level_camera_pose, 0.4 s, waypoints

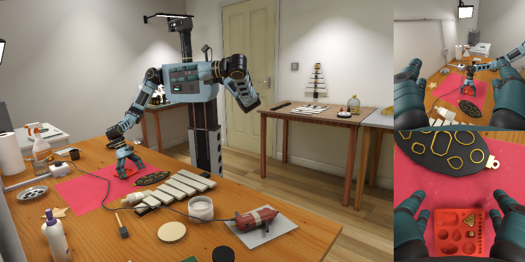R -376 535 1127, 33 91 -23, -57 0 -82, 105, tips 19 -60 131, 19 61 131, -19 61 131, -19 -60 131. L -68 56 946, -94 7 33, 34 3 94, 112, tips 19 66 131, 19 -66 131, -19 -66 131, -19 66 131. Base. Camera 568, -2 29 96, 100 7 0
R406634532533591477443500418105t500500500i500500500m500500500r500500500 L483514486406507533534503594112t500500500i500500500m500500500r500500500 B500500500

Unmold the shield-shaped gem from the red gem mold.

R406636532533591477442500418105
